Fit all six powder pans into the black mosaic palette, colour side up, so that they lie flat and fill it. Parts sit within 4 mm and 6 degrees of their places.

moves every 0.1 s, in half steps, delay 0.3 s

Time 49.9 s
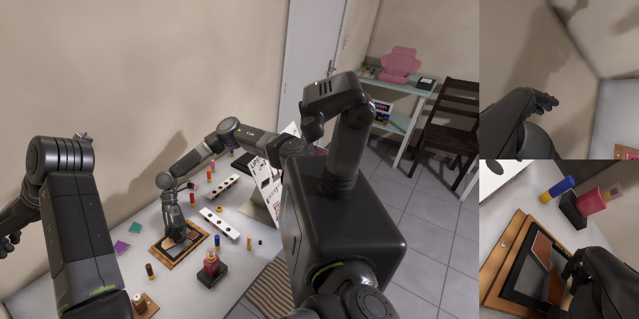C536 R442714425474594479563500422024t517520607i517574608m506544570r490541562l478540555e497629479 L413606336500600500600500505096t515512623i521394624m504394625r487393622l472396602e478591277

R502474500r500499501e501484504
R502454508502508500500r500499501e511472514
R500438518502520498500t500499500e526466525
R499434537504536497500r500499501e544466536
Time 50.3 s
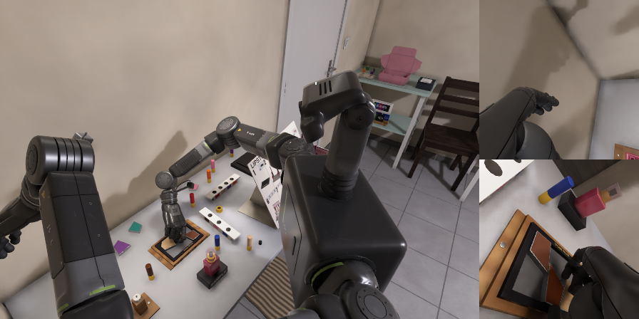C536 R442712426474594479563500422026t516519607i516575608m506544574r490541565l479539559e497628480 L413606336500600500600500505096t515512623i521394624m504394625r487393622l472396602e478591277

R500440557503552495500e562466542
R501452573503562495500
R504470579503566495500
R506480576503570495500
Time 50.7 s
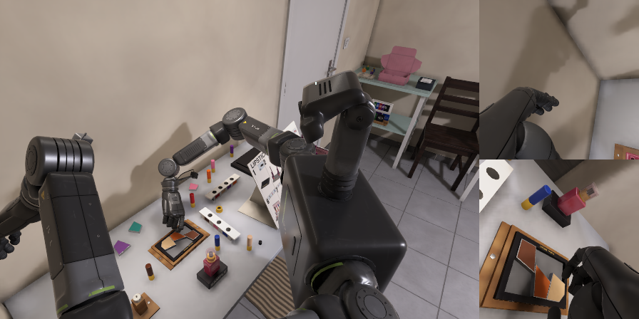C536 R442700434472595487542500409027t516518607i516576608m506544574r490540566l479539559e506620487 L413606336500600500600500505096t515512623i521394624m504394625r487393622l472396602e478591277

R508488576503572495500
R511492573501572494500
R513494571499572496500
R515496571499572496500
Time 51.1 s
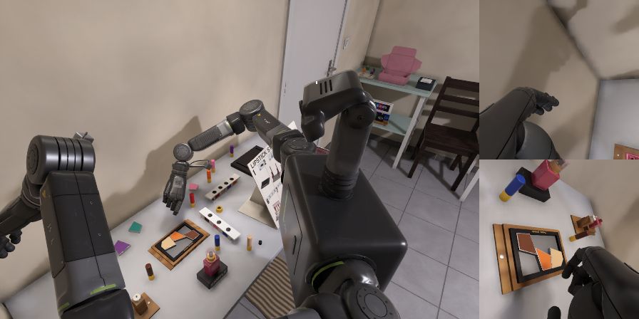C536 R443696451474596504493502400027t516518607i516576608m506544574r490540566l479539559e521617494 L413606336500600500600500505096t515512623i521394624m504394625r487393622l472396602e478591276

R517498570499572496500
R517498570497572496500
R517500570495572497500
R517502574496572499500
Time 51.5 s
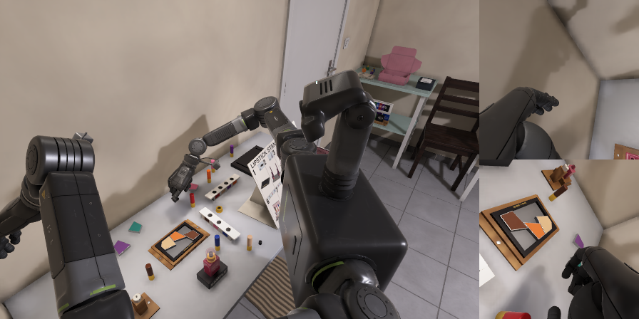C536 R445695467482597515444502417027t516518607i516576608m506544574r490540566l479539559e534615497 L413606336500600500600500505096t515512623i521394624m504394625r487393622l472396602e478591276

R516506576494572499500
R517510580494570499500
R516514585494568499500e518502498
R514524579494562499500e506506499
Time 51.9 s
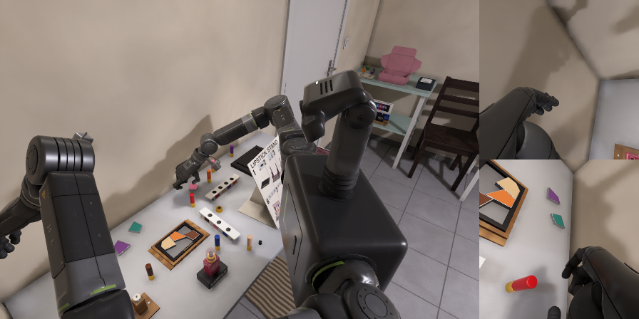C536 R449696483492598518410501455027t516518607i516576608m506544574r490540566l479539559e542614498 L413606336500600500600500505096t515512623i521394624m504394625r487393622l472396602e478591276

R512538569494554501500
R508542547496540501500
R505542525498524500500
R502534510500512500500
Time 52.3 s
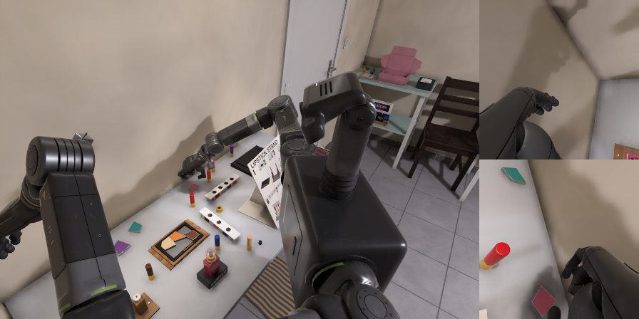C536 R452702499500599515400500498027t516518607i516576608m506544574r490540566l479539559e544615498 L413606336500600500600500505096t515512623i521394624m504394625r487393622l472396602e478591277

R503524504500506500500
R502512500
hold
hold
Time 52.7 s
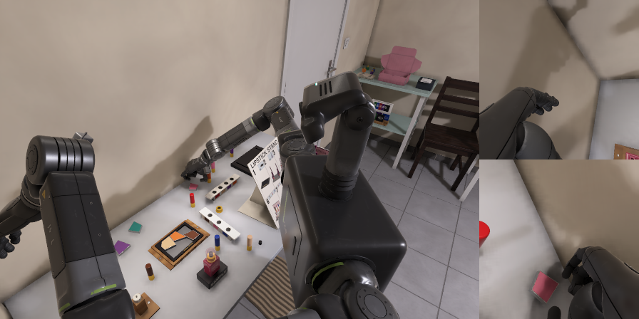C536 R452710503502599514401500510027t516518607i516576608m506544574r490540566l479539559e540616498 L413606336500600500600500505096t515512623i521394624m504394625r487393622l472396602e478591277

R502498498
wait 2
R494500493
R489504488
R489514488
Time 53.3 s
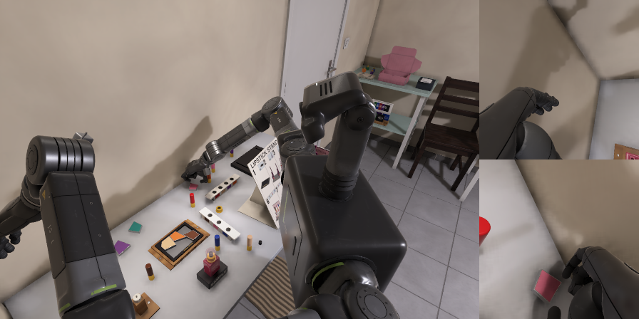C536 R452711503502599514401500510027t516518607i516576608m506544574r490540566l479539559e539616497 L413606336500600500600500505096t515512623i521394624m504394625r487393622l472396602e478591277

R492524491
R495524495
R499520496
R502514498
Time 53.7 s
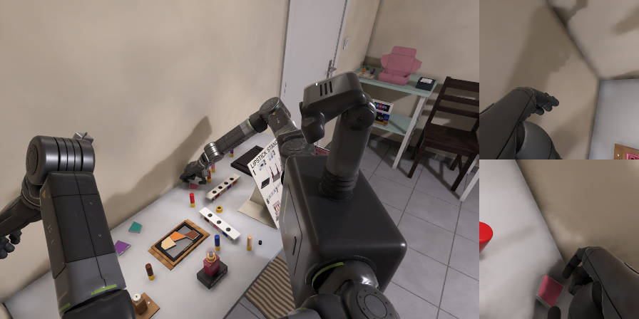C536 R450714502502599514401500510027t516518607i516576608m506544574r490540566l479539559e535618497 L413606336500600500600500505096t515512623i521394624m504394625r487393622l472396602e478591277

R502508498
hold
hold
hold
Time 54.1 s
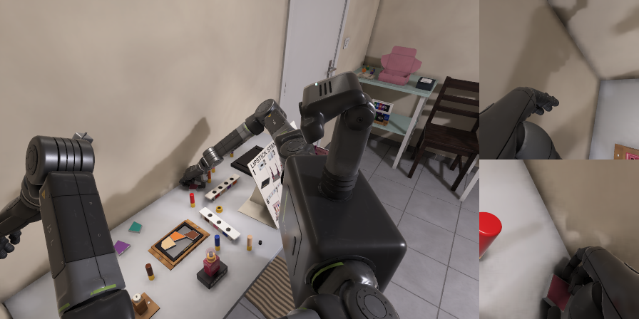C536 R450718501502599514401500510027t516518607i516576608m506544574r490540566l479539559e532619497 L413606336500600500600500505096t515512623i521394624m504394625r487393622l472396602e478591277

Rt501505500i501495500
hold
Ri501494500
Rt499498499i500499499
Rt499500499i500497498r500500499
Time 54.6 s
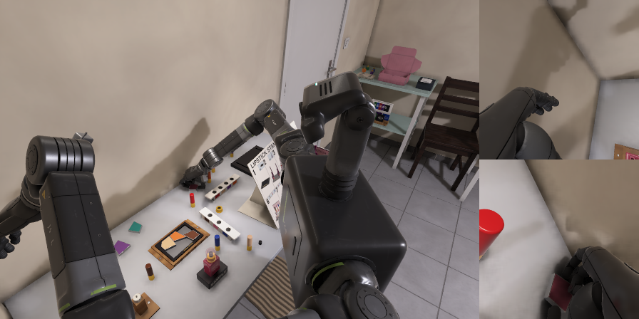C536 R450718501502599514401500510022t517521607i517573608m506544574r490540566l479539559e532619496 L413606336500600500600500505096t515512623i521394624m504394625r487393622l472396602e478591277

Rt500503499i501495498m500500497r500500497l500501498
Rt501506499i501495498l501500497
Rm500500497r500500497l501501497
Rt501507498i501493498m500500497r500500497l501501498
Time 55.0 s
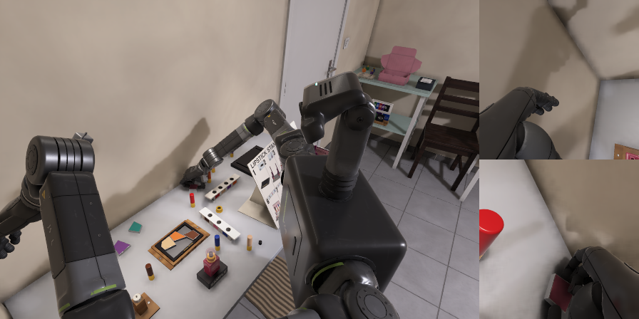C536 R450718501502599514401500510022t516520606i517571607m506544573r490540565l479539559e532619497 L413606336500600500600500505096t515512623i521394624m504394625r487393622l472396602e478591277

Rt500507498m500500497r500500497l501500498
Rm500500497r500500497l500500498
Rm500500497r500501497l500500498
hold
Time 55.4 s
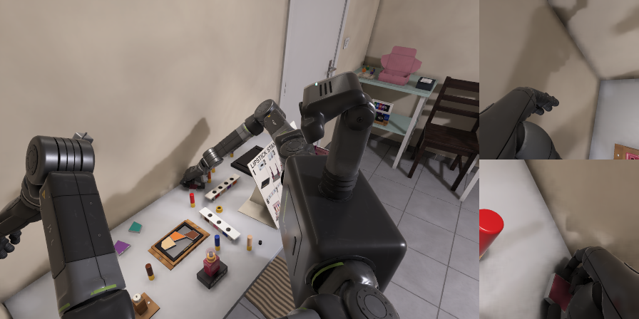C536 R450718501502599514401500510021t517521606i517571608m506544569r490540561l479540555e532619497 L413606336500600500600500505096t515512623i521394624m504394625r487393622l472396602e478591277

R504490497m500500497r500501497l500501498
R504476497
R501452494500498502500
R501430487500494502500t500506498m500501498r500501499l500501499
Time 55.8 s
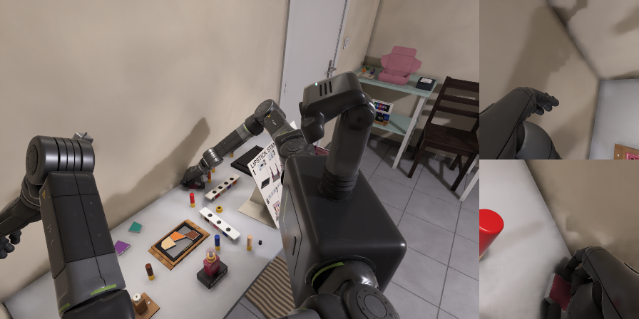C536 R450718501502599514401500510021t517522607i517571608m506544566r490541558l479540553e533619497 L413606336500600500600500505096t515512623i521394624m504394625r487393622l472396602e478591277

R503414473500488500500
R502406451500480500500
R499416427500474502500r500502499
R499438404500472502500
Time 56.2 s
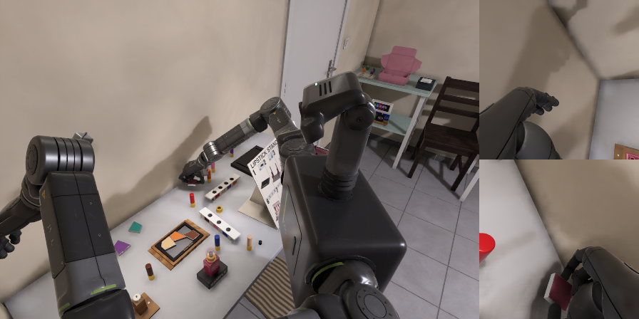C536 R450705499500599514400499506021t517522607i517571608m506545563r490541557l478542551e540616498 L413606336500600500600500505096t515512623i521394624m504394625r487393622l472396602e478591277

R500462390498468500500
R498482382498466500500
R498496380500464502500
R500506380500464502500
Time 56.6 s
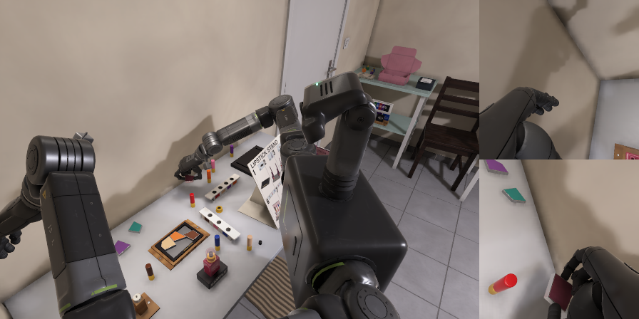C536 R449692481496599514401498486021t517522607i517571608m506545563r490543556l478542551e544614498 L413606336500600500600500505096t515512623i521394624m504394625r487393622l472396602e478591277

R500510382500464500500
R498514382500464498500
R498518382500464498500e431512490
R498520382500464500500e423512481
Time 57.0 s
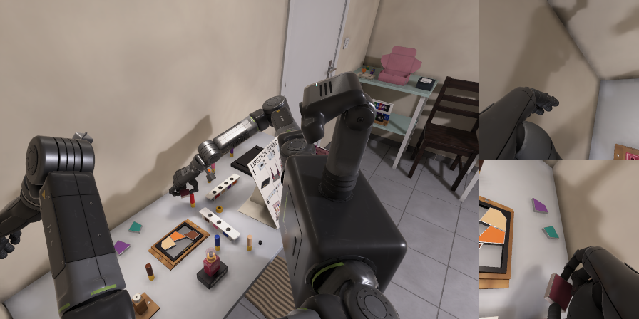C536 R448693456492599512408498460021t517522607i517571608m506545563r490543556l478542551e536616497 L413606336500600500600500505096t515512623i521394624m504394625r487393622l472396602e478591277

R494520383500468500500
R496526382502470498500
R495530395502474498500
R494538413500480500500
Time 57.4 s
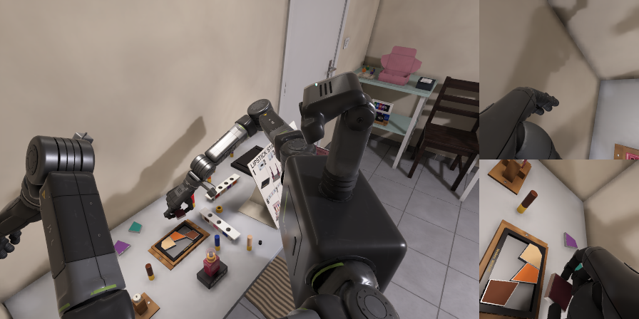C536 R447697431490599511421499438021t517522607i517571608m506545563r490543556l478542551e520619493 L413606336500600500600500505096t515512623i521394624m504394625r487393622l472396602e478591277

R496540440498488500500
R499538464498492500500
R500530482
R503524493
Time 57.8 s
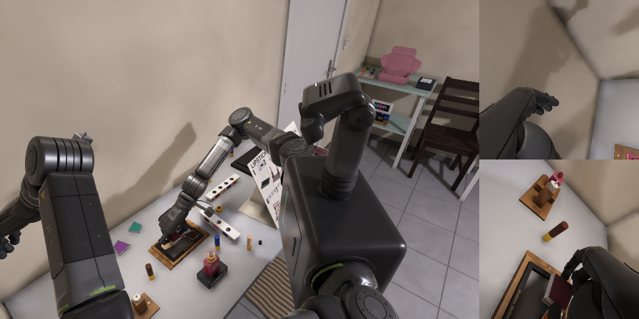C536 R446705413490599510431500427021t517522607i517571608m506545563r490543556l478542551e506625486 L413606335500600500600500505096t515512623i521394624m504394625r487393622l472396602e478591277

R502514498
hold
hold
hold
